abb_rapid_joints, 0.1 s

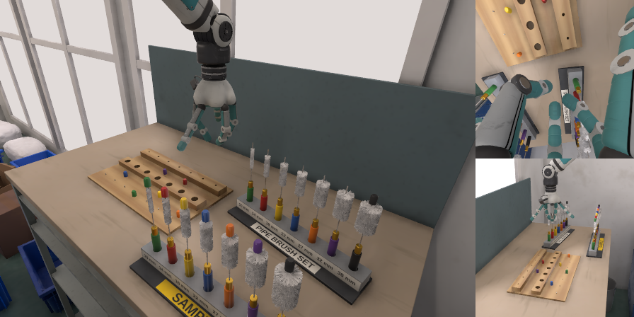R joints -12 39 90 -2 52 68, 634 121 219, -2 -3 -100, 59 -81 1, 22, tips 0 -19 146, 111 -36 131, 11 15 147, -11 15 146, -111 -36 130. Torso joints 841. Base. Camera 288 -454 517, 52 71 -47, 81 -58 2
MoveAbsJ [-12.4,39.0,90.3,-1.8,51.9,67.5], vmax, fine, tool0;
g_MoveTo 21.8;
Set_thumb [0.0,-18.9,146.3];
Set_index [111.3,-36.0,130.7];
Set_middle [11.2,15.4,146.6];
Set_ring [-10.9,15.3,146.4];
Set_little [-111.5,-36.3,130.4];
Set_torso [840.7];
Set_base [0.0,0.0,0.0];

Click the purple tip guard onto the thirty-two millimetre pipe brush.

MoveAbsJ [-17.3,40.3,90.4,-0.8,51.0,78.5], vmax, fine, tool0;
g_MoveTo 21.7;
Set_thumb [0.0,-18.7,145.7];
Set_index [113.5,-37.1,128.5];
Set_middle [11.6,15.9,146.6];
Set_ring [-11.3,15.5,146.4];
Set_little [-113.1,-36.8,128.7];
